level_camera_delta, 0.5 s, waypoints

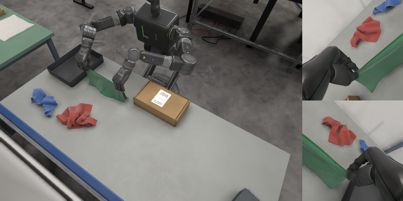R -376 911 909, -2 100 -5, -43 -5 -90, 0, tips 15 35 125, 21 49 125, 7 49 126, -12 47 122, -27 49 109. L -159 910 764, -4 100 -4, 67 6 74, 0, tips 15 -35 125, 21 -50 126, 2 -48 126, -13 -47 122, -28 -49 109. Base. Camera 1883, 2 80 59, 100 -3 0

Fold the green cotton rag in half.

R473472459496500503501t505535483i498481491m497490494r500500500l500501500 L473471459497500502500t504465484i498521490m503509494r500500500l500500500 B500500500
